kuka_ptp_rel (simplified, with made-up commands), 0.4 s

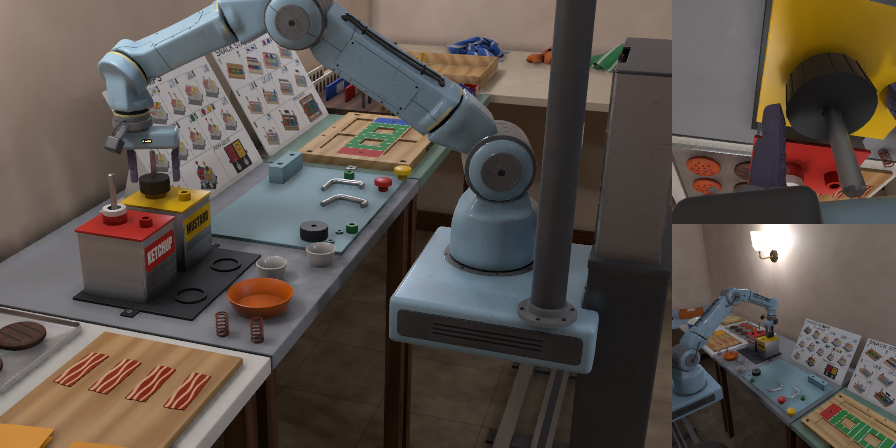R joints -16 49 -10 67 -13 76 50, 687 117 159, 0 0 -100, -91 -40 0, 63. Torso joints 513. Base. Camera -178 1432 688, 32 -87 -38, -94 -34 -1

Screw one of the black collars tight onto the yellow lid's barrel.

PTP_REL {A1 4.37, A2 -2.75, A3 11.76, A4 5.14, A5 -8.46, A6 -3.52, A7 -40.10}
